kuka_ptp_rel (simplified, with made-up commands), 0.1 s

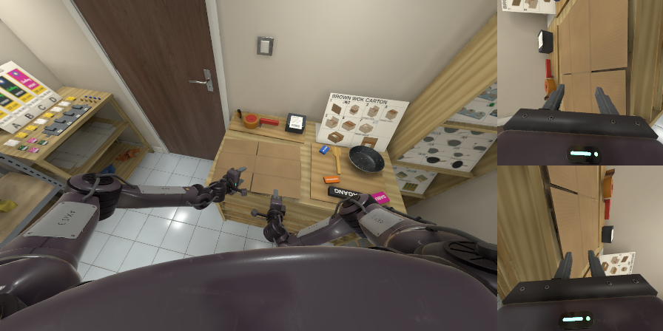R joints 35 22 -127 72 80 -64 -23, 442 -170 876, 87 -24 -42, 41 -11 91, 31. L joints 59 23 -121 77 19 -23 -2, 548 -20 917, 65 -52 -56, -50 26 -83, 60. Torso joints 930. Base. Head -6 56. Camera 126 -7 1629, 55 -6 -83, -10 -99 0

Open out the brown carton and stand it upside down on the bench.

R: PTP_REL {A1 0.01, A2 -0.01, A3 -0.03, A4 0.04, A5 0.13, A6 -0.03, A7 -0.11}
L: PTP_REL {A1 -0.76, A2 -0.27, A3 0.48, A4 -1.44, A5 0.33, A6 1.99, A7 1.00}
